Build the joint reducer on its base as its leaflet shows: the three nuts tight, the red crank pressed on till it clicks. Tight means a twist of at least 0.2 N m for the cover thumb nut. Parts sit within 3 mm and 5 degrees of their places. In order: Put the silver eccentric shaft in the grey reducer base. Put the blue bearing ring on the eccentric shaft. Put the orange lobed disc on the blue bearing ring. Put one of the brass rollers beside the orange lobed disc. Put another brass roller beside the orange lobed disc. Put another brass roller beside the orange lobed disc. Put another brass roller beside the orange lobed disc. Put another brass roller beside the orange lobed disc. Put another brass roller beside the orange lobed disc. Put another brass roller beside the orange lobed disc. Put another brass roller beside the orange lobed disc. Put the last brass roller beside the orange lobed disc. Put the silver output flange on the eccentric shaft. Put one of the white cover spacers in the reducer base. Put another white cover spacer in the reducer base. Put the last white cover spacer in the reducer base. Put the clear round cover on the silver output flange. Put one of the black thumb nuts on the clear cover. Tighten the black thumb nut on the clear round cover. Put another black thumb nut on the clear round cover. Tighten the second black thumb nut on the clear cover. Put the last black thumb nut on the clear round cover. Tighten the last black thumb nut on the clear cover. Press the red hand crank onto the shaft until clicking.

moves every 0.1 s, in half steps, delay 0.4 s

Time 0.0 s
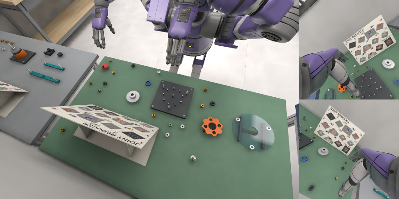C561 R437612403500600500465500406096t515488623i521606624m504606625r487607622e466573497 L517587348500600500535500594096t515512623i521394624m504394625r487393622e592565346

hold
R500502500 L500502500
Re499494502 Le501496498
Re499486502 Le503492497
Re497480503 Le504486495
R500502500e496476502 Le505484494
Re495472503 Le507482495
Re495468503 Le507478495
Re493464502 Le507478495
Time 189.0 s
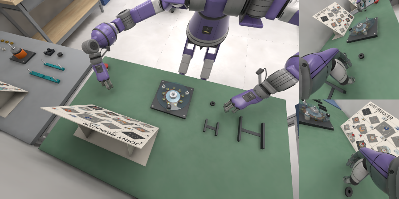C561 R426662369500600500533500405035t515522624i524572626m507572625r490540566e456617451 L591662324500600500594500533035t515478624i524428625m506429625r490460566e676587364

B498485500
B498490500
B499495500
hold
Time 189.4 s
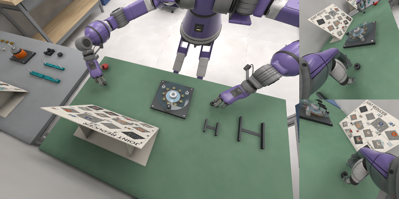C561 R415662375500600500533500405035t515522624i524572626m507572625r490540566e445617457 L581662330500600500594500533035t515478624i524428625m506429625r490460566e665587370

hold
R509514492
R518526489500498500500t500502501i500497500m500497500
R515536492t500504501i500494500m500495500
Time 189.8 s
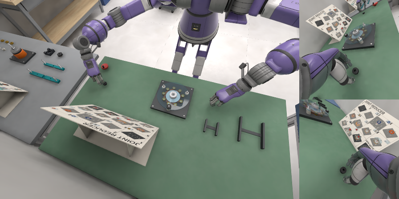C561 R412662376500600500533500405035t515522624i524572626m507572625r490540566e441617460 L577662332500600500594500533035t515478624i524428625m506429625r490460566e661587372

R507534495t500504500m500495500
R501522498t500506500i500494500m500495500
Rt500506500i500494500m500495500
Ri500494500m500495500
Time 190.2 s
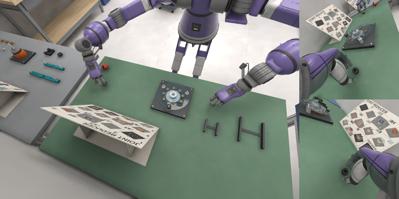C561 R415666375500600500533500406033t515523624i524571626m507571625r490540566e441619459 L578662332500600500594500533035t515478624i524428625m506429625r490460566e661587372

Rt500500499i500499500m500495500
Rt500503499i500497499m500499499
Rt501513497i499494498m499496498r500500499
Rt502523493i498489496m499492496r500500497
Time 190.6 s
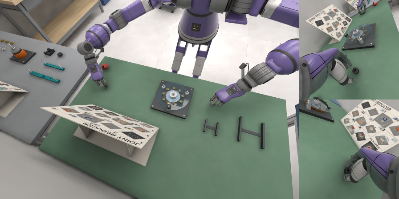C561 R415669374500600500533500406022t515528625i524564626m507565625r490540566e442621458 L578662332500600500594500533035t515478624i524428625m506429625r490460566e661587372

Rt503528490i498486495m499489495
Rm500488495r500500497
Rr500500497
Rt503518494i497489496m500493497
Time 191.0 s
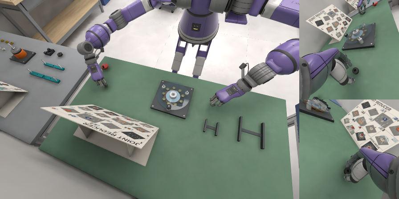C561 R415669374500600500533500406019t515529624i524563626m506563625r490540565e442621458 L578662332500600500594500533035t515478624i524428625m506429625r490460566e661587372

Rr500500497
R500498500
R503482500r500501497
R513464498
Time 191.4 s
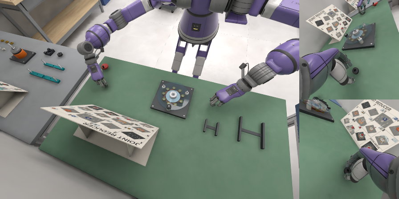C561 R415669375500600500533500406017t514531624i525562626m507562625r490540561e442621458 L578662332500600500594500533035t515478624i524428625m506429625r490460566e661587372

R535456493
R562462490r500501498
R584468485t502519494
R594476483t503522493i498487496m500491497r499501499
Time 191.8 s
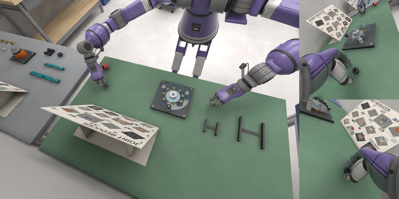C561 R416667374500600500533500406017t515530624i524563625m506562625r490541558e442620459 L578662332500600500594500533035t515478624i524428625m506429625r490460566e661587372

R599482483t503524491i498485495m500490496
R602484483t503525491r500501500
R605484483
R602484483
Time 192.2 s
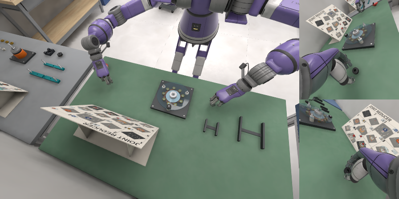C561 R430659372500600500533500406017t515530624i524563625m506562625r490542556e441617463 L578662332500600500594500533035t515478624i524428625m506429625r490460566e661587372

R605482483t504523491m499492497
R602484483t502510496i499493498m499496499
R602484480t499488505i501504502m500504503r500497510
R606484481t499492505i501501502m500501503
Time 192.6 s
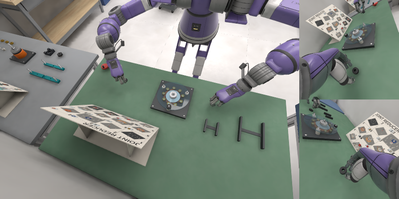C561 R452656368500600500533500406000t516544620i523555623m506555622r490543556e441618464 L578662332500600500594500533035t515478624i524428625m506429625r490460566e661587372

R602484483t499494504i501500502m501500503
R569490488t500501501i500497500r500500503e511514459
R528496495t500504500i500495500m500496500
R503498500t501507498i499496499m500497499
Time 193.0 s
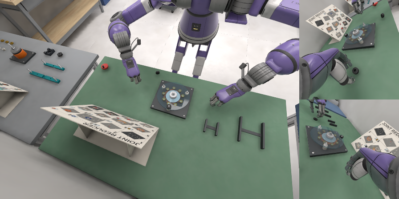C561 R471653365500600500533500406000t516545620i523554624m506554622r490542558e443623456 L578662332500600500594500533035t515478624i524428625m506429625r490460566e661587372

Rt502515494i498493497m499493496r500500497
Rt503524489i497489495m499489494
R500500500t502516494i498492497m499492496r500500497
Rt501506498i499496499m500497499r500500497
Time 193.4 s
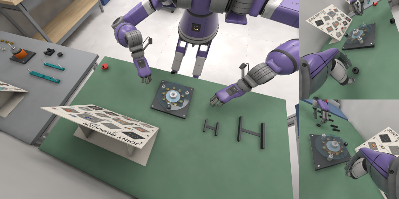C561 R486650363500600500533500406000t515541624i524553625m506553625r490540566e446626448 L578662332500600500594500533035t515478624i524428625m506429625r490460566e661587372

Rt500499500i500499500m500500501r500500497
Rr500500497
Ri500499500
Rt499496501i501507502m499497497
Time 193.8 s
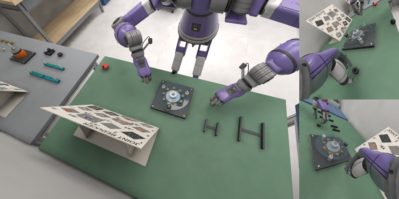C561 R486650363500600500533500406000t515546623i523552625m506551624r490540563e446626448 L578662332500600500594500533035t515478624i524428625m506429625r490460566e661587372

Rt499480504i501523504m498490484
Rt498459503i497540502m499487466r500500503
Rt497455499i493543497m500495458r500500505
Rt502468497i494528496m501502468r500500506
Rt502480496i494516496m501505483
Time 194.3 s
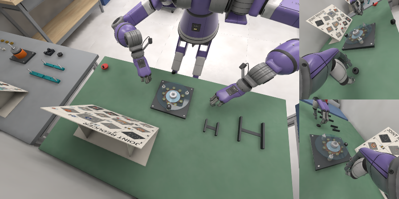C561 R486650363500600500533500406000t515542623i524553626m506551625r490540560e446626448 L578662332500600500594500533035t515478624i524428625m506429625r490460566e661587372

Ri496507497m501502494
hold
hold
R509500505501492496500t500502501i500498501
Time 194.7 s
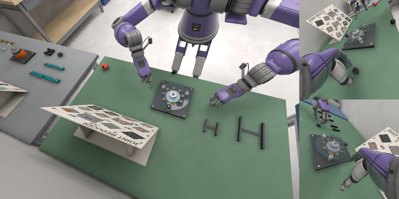C561 R486650363500600500533500406051t513501626i520595627m505540585r490540563e446626448 L578662332500600500594500533035t515478624i524428625m506429625r490460566e661587372

R516500512504484493500t500508501i500493500
R519502514505482491500t500514501i500489500
R518502513504482490500t500513501i500490500
R521502513504480490500i500490500
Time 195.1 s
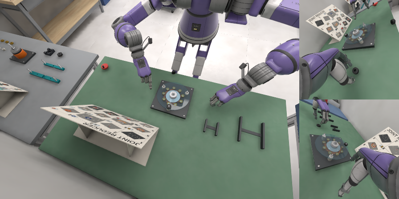C561 R486650363500600500533500406069t515488623i515602625m506543575r490540566e446626448 L578662332500600500594500533035t515478624i524428625m506429625r490460566e661587372

R521500513506480490500t500506499i500488500
R524500515508476488500t500509500i500489500
R527502518509474487500t500510500i500495500
R531502519510472488500t500510500i500495500
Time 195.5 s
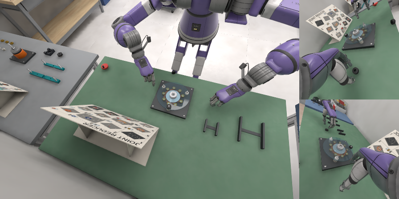C561 R490650365506600503545500411051t515501626i515590626m506543575r490540566e446626449 L578662332500600500594500533035t515478624i524428625m506429625r490460566e661587372

R531502519510470488500t500498500i500498500
R531504519510470488500t500503500i500491499m500500499r500500499
R531504519513472488500t500500499i500499500m500501500r500500501
R531502519515472489500t500504500m500501500r500500501
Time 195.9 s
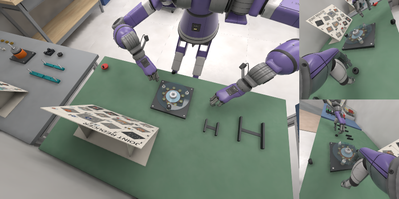C561 R494651368512599508557500418038t515508625i515579626m506543575r490540566e446627447 L578662332500600500594500533035t515478624i524428625m506429625r490460566e661587372

R532504518513470491500t500504500m500500501
R532504518513470491500t500508499i500492498m500500499r500500499
R532504518513472491500t500503500i499500500m500499500r500500499
R532506518515472492500
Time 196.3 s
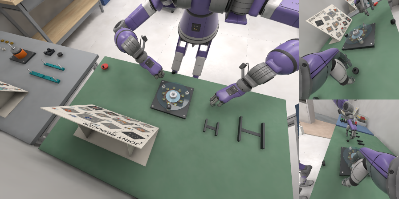C561 R502651374519596521575500434029t515514625i515572625m506543574r490540566e449629442 L578662332500600500594500533035t515478624i524428625m506429625r490460566e661587372

R532506518515472495500i500505501
R534506519515472495500
R534506519515470495500
R534508519515470495500
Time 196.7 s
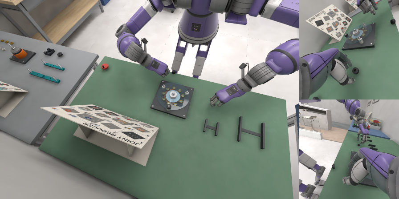C561 R509652378519592535588500452022t516520624i515570625m506544574r490540566e452632436 L578662332500600500594500533035t515478624i524428625m506429625r490460566e661587372

R534508519517472496500
R534510519515472497500e523498464
R532514518515472497500e517488465
R527524515514478499500e512488471
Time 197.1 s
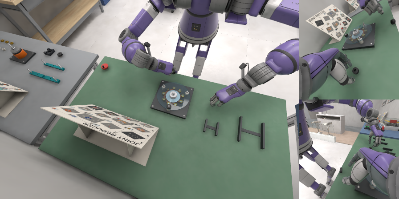C561 R516653383514586548596500471026t515518625i515575626m506543574r490540566e458634428 L578662332500600500594500533035t515478624i524428625m506429625r490460566e661587372

R522532511510484501500e511494478
R510536506506490500500e509502489
R503534503
R500524500
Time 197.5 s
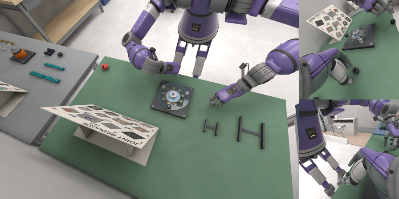C561 R523655387504580560600500493026t515518625i515575626m506543574r490540566e463634420 L578662332500600500594500533035t515478624i524428625m506429625r490460566e661587372

hold
hold
hold
R500506500496500502500t500504499i500497499
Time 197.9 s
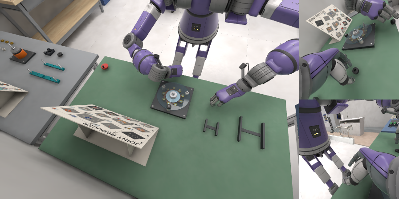C561 R525662389499576565600500501026t515518625i515575626m506543574r490540566e465634418 L578662332500600500594500533035t515478624i524428625m506429625r490460566e661587372

R500514500493500502500t500509499i500492499m500500498r500500499
R500518503493500499500t500504500i500497500m500501500r500500501
R500520503493500499500t500507499i500494499m500500499r500500499
R502518501492500501500t500496500i500503500m500500501r500500501
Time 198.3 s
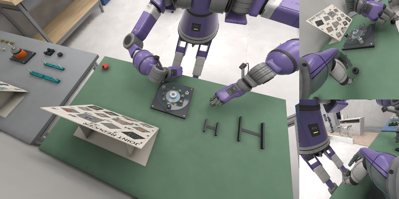C561 R525663389500577564600500501026t515519625i515575626m506543574r490540566e465634418 L578662332500600500594500533035t515478624i524428625m506429625r490460566e661587372

R500516500492500501500m500500501
R499510502
hold
hold
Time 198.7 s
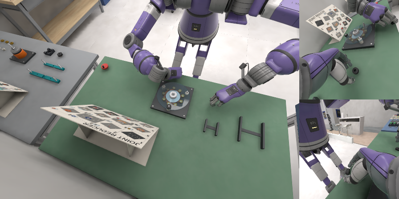C561 R525667389499580560600500501015t515526624i515569625m506543573r490540565e465635420 L578662332500600500594500533035t515478624i524428625m506429625r490460566e661587372

Rt500503500i500499500
Rt500504500i500496500
hold
Rt500503500
Rt500503500i500497500
Ri500497500
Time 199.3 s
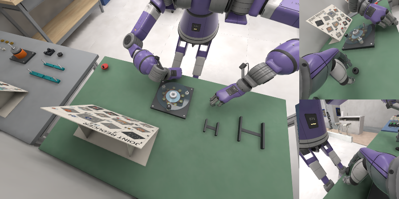C561 R525669389499582557600500501022t515521624i515573625m506543574r490540566e464636421 L578662332500600500594500533035t515478624i524428625m506429625r490460566e661587372

Rt499503500i499497500
Rt499503500i499497500
Rt500503500i500496500
Rt500503500i500496500
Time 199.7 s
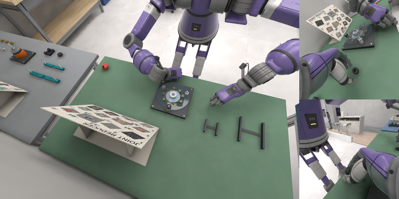C561 R525669389499582557600500501015t516526624i516568625m506543574r490540566e464636421 L578662332500600500594500533035t515478624i524428625m506429625r490460566e661587372

Rt500499500i500499500
Rt501505499i501495499m500500499r500500499
Rt501511497i502489497m500500497r500500497
Rt501514496i502487496
Rm500500497r500500497
Rt501514496i502487496m500500497r500500497
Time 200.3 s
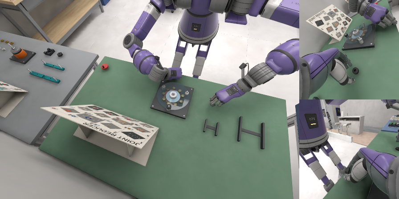C561 R525669389499582557600500501011t515529624i515565626m506543574r490540566e464636421 L578662332500600500594500533035t515478624i524428625m506429625r490460566e661587372

Rm500500497
Rm500500497r500500497
hold
Rm500500497r500501497
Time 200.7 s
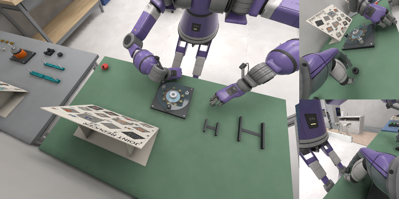C561 R525669389499582557600500501009t515530624i515564625m507544571r490540563e464636421 L578662332500600500594500533035t515478624i524428625m506429625r490460566e661587372

hold
R498498499498500499500m500500497r500501498
R491482495493502499500
R482464490487504500500t502513496m500501498r500501498
R471456488480504501500
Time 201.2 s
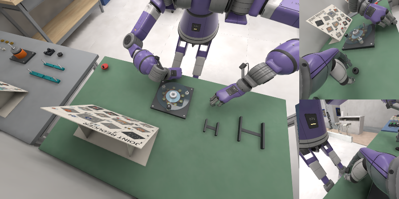C561 R525669389499582557600500501009t515530624i516564625m507544567r490541559e464636421 L578662332500600500594500533035t515478624i524428625m506429625r490460566e661587372

R462460489475504502500
R458472490470506501500
R458486493469506499500
R460494494467506501500
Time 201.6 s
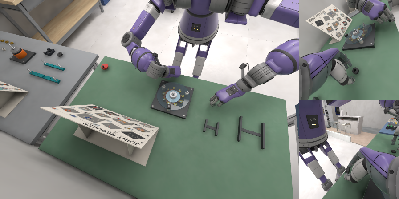C561 R523664387500586552600500499009t515530624i516564625m507544564r490542556e462634422 L578662332500600500594500533035t515478624i524428625m506429625r490460566e661587372

R460498494469508502500
R458500493469508502500
R458500493468506504500
R458500493468506504500
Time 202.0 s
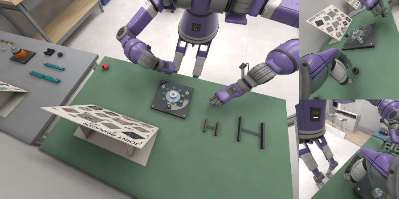C561 R514659385502595531600500495009t515530624i516564625m507545564r490542556e455630428 L578662332500600500594500533035t515478624i524428625m506429625r490460566e661587372

R458500493468506504500
R457500492468506504500
R457500492468506504500
R458502490466508505500
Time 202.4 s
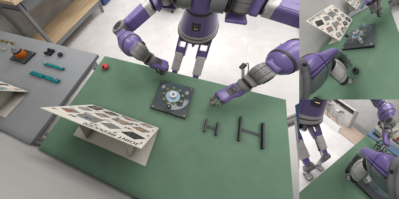C561 R505660382500600508599500490009t515530624i516564625m507545564r490542556e448627440 L578662332500600500594500533035t515478624i524428625m506429625r490460566e661587372

R458502490466508505500e484470558
R458502490468506507500
R458504490468506507500
R460506492468508507500
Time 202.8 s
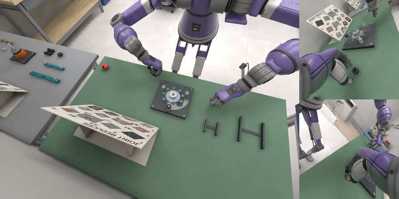C561 R496659379498599484599500485009t515530624i516564625m507545564r490542556e444624452 L578662332500600500594500533035t515478624i524428625m506429625r490460566e661587372

R458508490468508507500
R458510490468506507500
R459514489469506508500
R464524490472506508500
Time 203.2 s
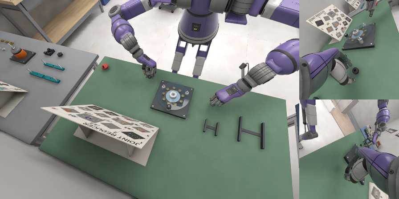C561 R488660377493593464598500481009t515530624i516564625m507545564r490542556e441618464 L578662332500600500594500533035t515478624i524428625m506429625r490460566e661587372

R471534494476504506500
R484540497486502504500
R494538500
R500524500
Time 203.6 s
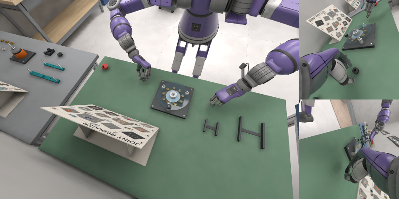C561 R478662373485580442597500475009t516530624i516564625m507545564r490542556e440612474 L578662332500600500594500533035t515478624i524428625m506429625r490460566e661587372

R500508500
hold
hold
hold
